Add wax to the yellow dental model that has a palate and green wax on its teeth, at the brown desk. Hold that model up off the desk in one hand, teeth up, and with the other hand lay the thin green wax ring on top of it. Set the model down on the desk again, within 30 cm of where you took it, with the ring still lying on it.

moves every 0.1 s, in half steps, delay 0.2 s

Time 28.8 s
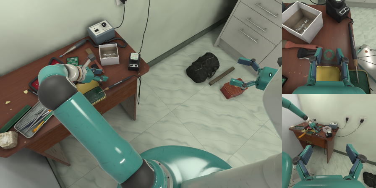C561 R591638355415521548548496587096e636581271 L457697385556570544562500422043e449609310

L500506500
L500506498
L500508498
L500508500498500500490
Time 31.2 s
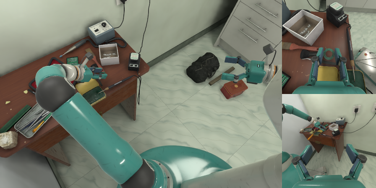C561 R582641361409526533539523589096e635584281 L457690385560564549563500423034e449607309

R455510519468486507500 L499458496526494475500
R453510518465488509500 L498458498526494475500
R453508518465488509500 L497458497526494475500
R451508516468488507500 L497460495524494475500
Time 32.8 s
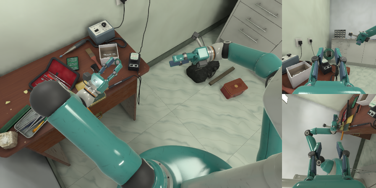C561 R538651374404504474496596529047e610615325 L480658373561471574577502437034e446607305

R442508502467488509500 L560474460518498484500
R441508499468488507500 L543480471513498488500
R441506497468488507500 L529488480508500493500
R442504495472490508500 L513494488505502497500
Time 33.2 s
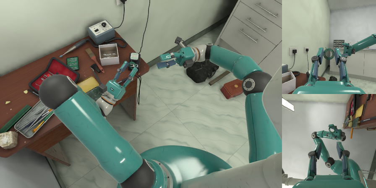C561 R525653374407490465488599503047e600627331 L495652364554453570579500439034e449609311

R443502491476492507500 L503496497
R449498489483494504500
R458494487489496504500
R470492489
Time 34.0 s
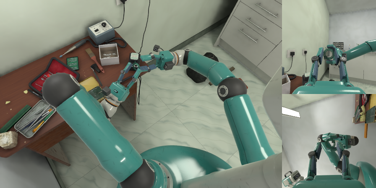C561 R506653371411476461483596478047e584639333 L497652363553450568579500439034e450610313

hold
hold
hold
R500496498
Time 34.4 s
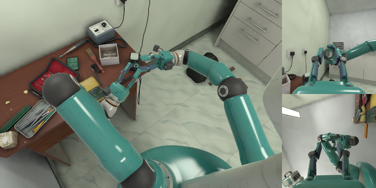C561 R506653371411476461483596479047e584638333 L497652363553451568579500439034e450610313

R500494498498500500500
hold
R500498498500500500500
hold
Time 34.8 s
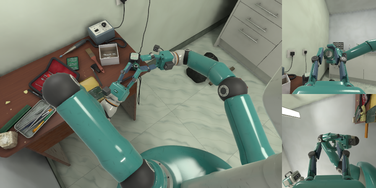C561 R507653371411476461483596478047e584638333 L497652363553450568579500439034e450610313

R498498500
R493498496
R485500493
R480500489
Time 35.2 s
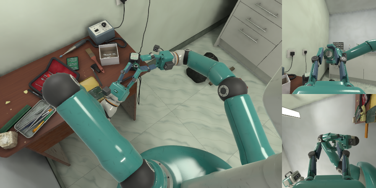C561 R506653371411476461483596478047e584638333 L497652363553451568579500439034e450610313

R480500489
R487498493
R495496497
R498496498
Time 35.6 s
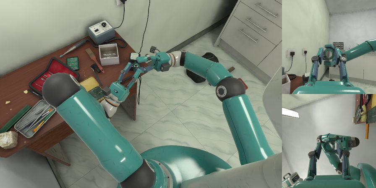C561 R502653369411476461483596478047e582638332 L497652363553450568579500439034e450610313

R498496498502500500476
hold
hold
hold
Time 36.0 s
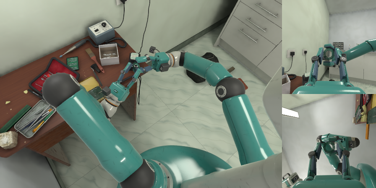C561 R502653369411476461483596479047e582637332 L497652363553451568579500439034e450610313

hold
hold
hold
hold
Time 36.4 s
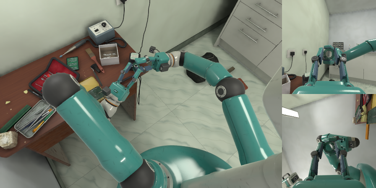C561 R502653369411476461483596479036e582637332 L497652363553451568579500439034e450610313

L500498498500500500513
hold
hold
hold
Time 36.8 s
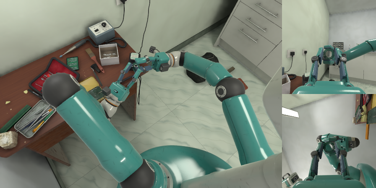C561 R502653369411476461483596479036e582637332 L497652363553451569579500439037e450610313

L498498498
L493502492
L487508487500498500500
L475514482498496500500
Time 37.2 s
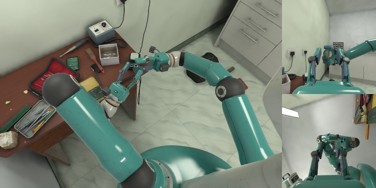C561 R502653369411476461483596479036e582637332 L497652362553451569579500439047e450611313

R500498498502500498500 L461520483492492500500
R502496498505500495500 L448524486487488503500
R505494497510500492500 L434526492482484506500
R507494495517500487500 L425528498478480505500
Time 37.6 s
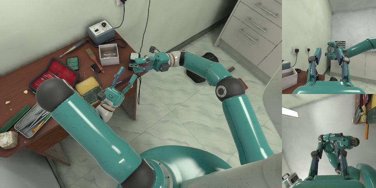C561 R502653369411478460485597480036e582637332 L488657359550455574583498444047e445612309

R507494495524500483500 L420528501476476507533
R510492494529500480500 L418528498476476507500
R511492494529500478500 L418528492476476507500
R513490495529498478500 L417528486476474507500
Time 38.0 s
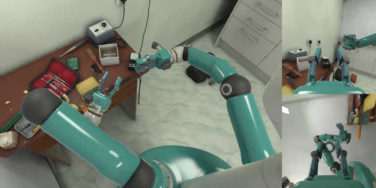C561 R504652368409495458496600497036e584630331 L471664358538471588591494459050e441609298

R513490495531498478500 L418528480476474507500
R511492494531500478500 L420526474474476507500
R511492494530500476500 L421526468474476507500
R511490494532500476500 L424528463476474507500
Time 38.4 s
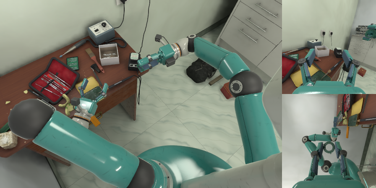C561 R506651367410517459511598517036e586622328 L455670355524488596597493475080e440606291

R511490494531500478500 L428530457476474507500
R513490495529498478500 L428528453474476507500
R513490495527498479500 L435528451476478507500
R511492496527500481500 L441532452478478505500
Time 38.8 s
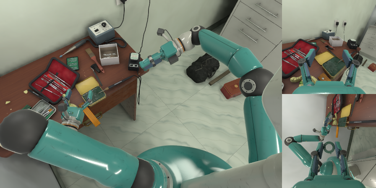C561 R509649366415541465526588539036e588612323 L439676347506507600600495495080e440601282

R507494497522500484500 L453536461483482504500
R504494499512500490500 L467536472487486503500
R502496498507500495500 L482532482491492502500
L492522492
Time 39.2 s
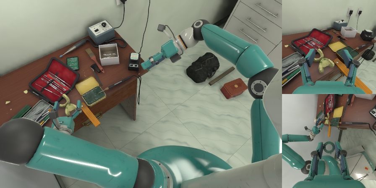C561 R511648365422557474537576554036e588604318 L427684337491521597600499510080e441599277

L498512498
R500498500 L500504500
hold
hold
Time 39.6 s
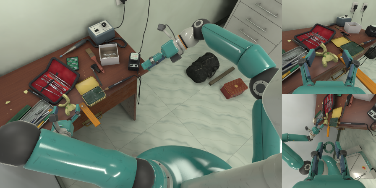C561 R511648365423558475538574555036e589603317 L425689336488524596599500512080e438603276

hold
L503504503500498500494
L505512505
L507520508500498500500
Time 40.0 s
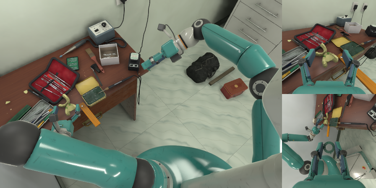C561 R511648366423558475538574555036e589603317 L426689336488524596599500513079e437603277

L507526508
L505524505
L502520502
L500512500
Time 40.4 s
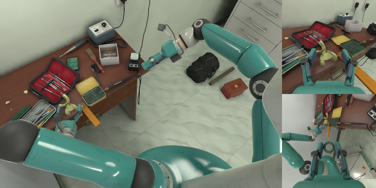C561 R511648366423558475538574555036e589603317 L427694337487524596599500513074e435607278

L498506498
hold
hold
L500498500498498500480
